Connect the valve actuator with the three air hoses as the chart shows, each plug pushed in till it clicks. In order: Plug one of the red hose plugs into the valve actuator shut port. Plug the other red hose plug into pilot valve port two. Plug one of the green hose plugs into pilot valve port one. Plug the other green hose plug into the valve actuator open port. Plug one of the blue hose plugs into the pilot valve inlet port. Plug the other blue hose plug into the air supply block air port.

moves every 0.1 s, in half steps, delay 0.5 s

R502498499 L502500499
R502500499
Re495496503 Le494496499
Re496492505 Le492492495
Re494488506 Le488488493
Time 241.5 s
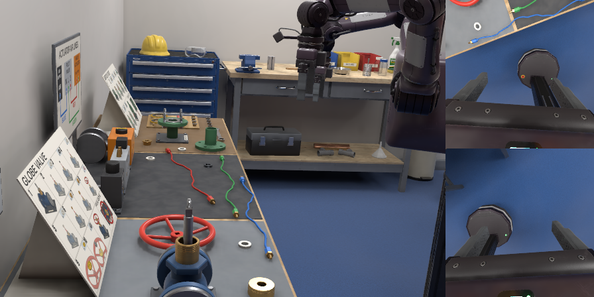C516 R597599772500600500532500595110e670513762 L558569612500600500532500595110e612501557

R503500498e493484507 L502502496e487484491
Re492480510 Le485480491
Re490478511 Le483478492
Re490478511 Le482476490
Re489476512 Le480474491
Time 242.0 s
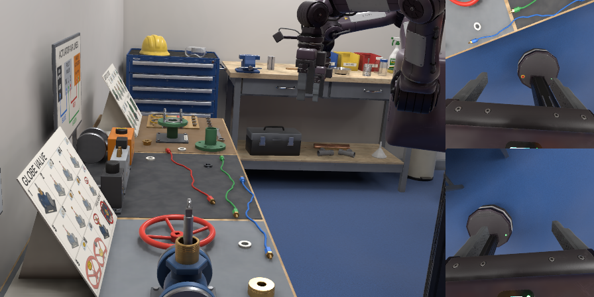C516 R597599772500600500532500595110e670512763 L558569612500600500532500595110e611500556

Re488474510 Le481472493
Re488474510 Le482472495
Re487474509 Le481472496
Re487474509 Le481472496
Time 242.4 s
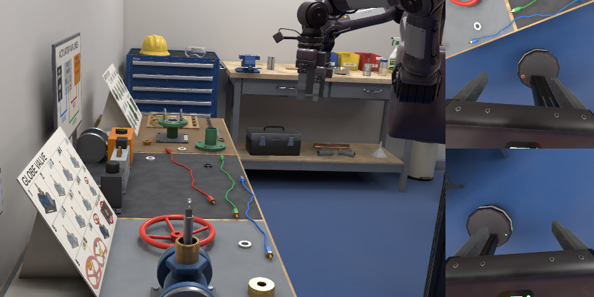C516 R597599772500600500532500595110e669507765 L558569612500600500532501595110e608495553

Re487476509 Le482474497
Re487478509 Le483476499
Re487482506 L503498498e486478500
R502496499e489484505 Le489482502
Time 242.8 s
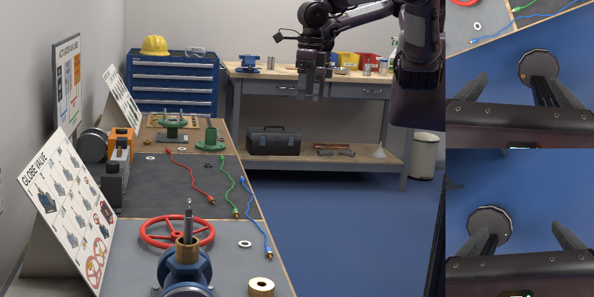C516 R597599772500600500532500595110e667501768 L558569612500600500532500595110e604489551

Re492488503 L502496499
hold
hold
hold
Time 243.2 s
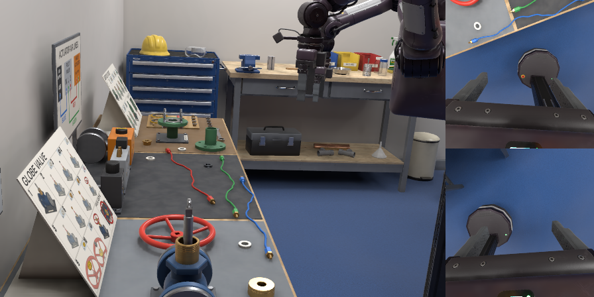C516 R597600772500600500532500595110e665497769 L558570612500600500532500595110e601484551

hold
R501498494498504504460 L498508497501498502460
R502500492494508506460 L492518495505494504460
R504504488492514510460 L486532492507488507460
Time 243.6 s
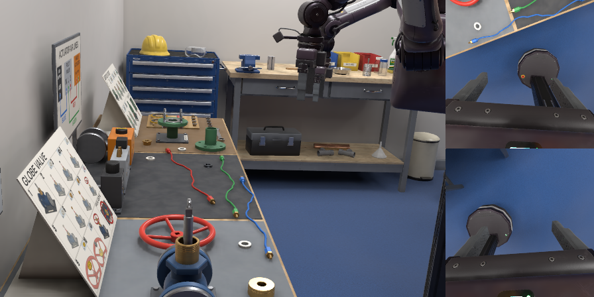C516 R597599772500600500532500595110e664495770 L558569612500600500532500595110e600482551

R502504485491520515500 L479544490509484511500
R501506483490522518500 L474552488512482511500
R503506482489524519460 L472556489513480513460
R503506482489524519460e556552509 L474558488511480514460
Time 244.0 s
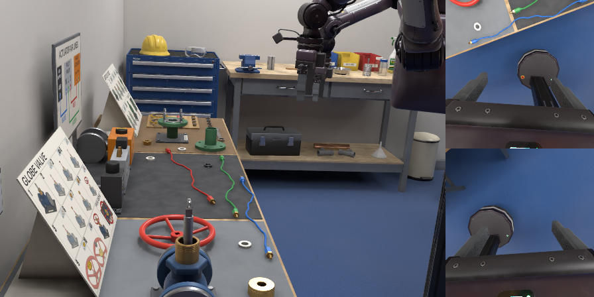C516 R597600772498600498535503594110e666497771 L557571612499600501530499595110e600484549

R503506482491522520460e553542502 L477558491511480514463
R502506480493520519466 L480554491511480514500
R502508480494520520500 L485552491511480514500
R503506482494522520500 L488550493510480512500
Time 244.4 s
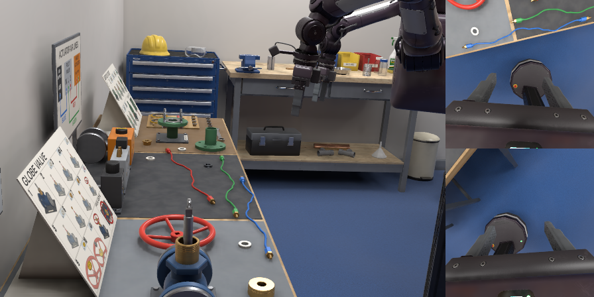C516 R597601768484598491549516586070e679507774 L551583610490599509517493598066e597493543

R503506482494522520500 L491548494510480512500
R501506483495520522500 L491548494510482512500
R501506483496520524500 L492544495510482512500
R501506483498520523500 L496540498510480512500
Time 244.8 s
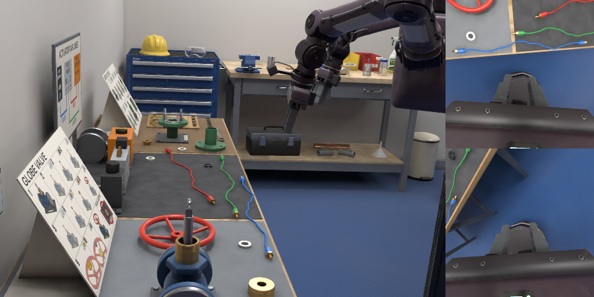C516 R597603764468594489559529576029e689510772 L546595608478597515503486599029e597503537

R502506485500518522500 L499538498508480512500
R504506483500518522500 L500534500508480512500
R501506483501518521500 L501532502508478512500e503536493
R501508483502518522500 L500528504506478510500e507558493
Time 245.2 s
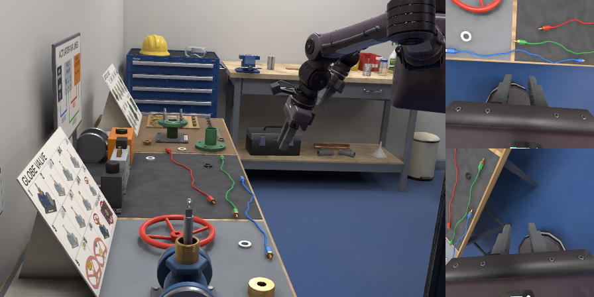C516 R596605761451587492564542564029e695505768 L544606607467593518490478597029e597515532

R501508483502518522500 L502530503506480510500e516576488
R501506483504516521500 L504528502505480511500e527590490
R501506483506516520500 L504522502504478510500e529594493
R501506483507516519500 L507522500504476507500e533594503
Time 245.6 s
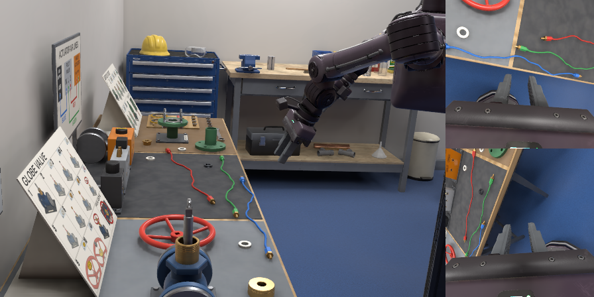C516 R596607757436577501565553554029e698503766 L543615608455588517476470592029e598523530

R501506483507516519500 L505516504502476506500e524590508
R501506483508516521500 L507514503500476504500e519586519
R500506486510516520500 L506510506500474504500e523592528
R498508485511518517500 L508512505501474502500e531604537
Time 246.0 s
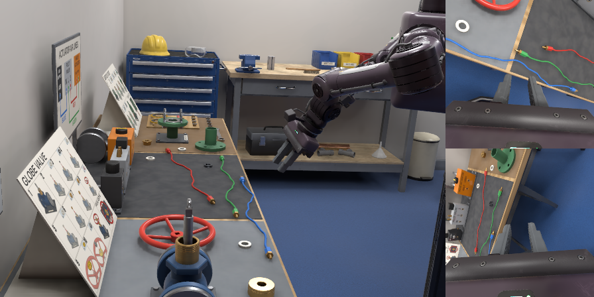C516 R596608753427567511563561548029e697507768 L544621608448584513465465587029e603542528

R495510484510522512500 L508508505501474502500e537610550
R488514484508524505500 L507506500499476503500e545614571
R479516485505524497500 L507504500500478500500
R474518486500524493500 L507504500499478498500e574622619
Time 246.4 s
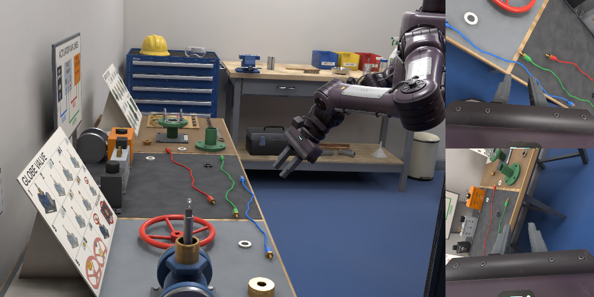C516 R596610749420554526559567544029e692522774 L545624610443582502448462577029e608561532

R474516488495520489500 L506504498498478497500
R472514494495516484500 L511504495498478494500
R475512495492514484500 L511502495500480493500
R478510495490512485500 L510502494500482496500e534520557
